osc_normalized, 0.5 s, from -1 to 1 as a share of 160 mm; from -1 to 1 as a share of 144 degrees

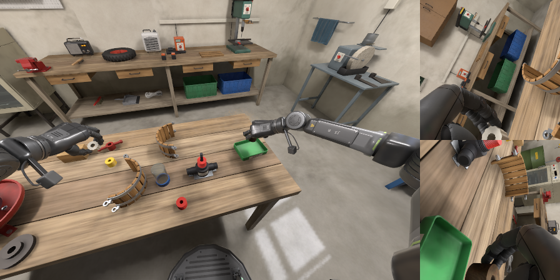R 582 -260 104, 56 -3 -83, 6 100 0, 33, tips 15 22 124, 24 70 125, 7 71 125, -10 42 56, -22 42 51. L 446 359 236, 46 15 -88, -79 51 -33, 22, tips 15 -27 124, 25 -63 125, 6 -64 125, -10 -43 56, -22 -42 51. Base. Head -4 42. Camera 102 -6 586, 70 -6 -71, -8 -100 0

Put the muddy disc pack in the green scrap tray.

[-0.022, -0.022, -0.429, 0.000, 0.000, 0.000, 0.61, 0.000, 0.000, 0.000, 0.000, 0.000, 0.000, 0.000, 0.000, 0.000, 0.000, 0.000, 0.000, 0.000, 0.000, 0.000, -0.001, 0.002, 0.000, 0.000, 0.000, 0.000, 0.84, 0.000, 0.000, 0.000, 0.000, 0.000, 0.000, 0.000, 0.000, 0.000, 0.000, 0.000, 0.000, 0.000, 0.000, 0.000, 0.000, 0.000, 0.000, 0.000, 0.000]
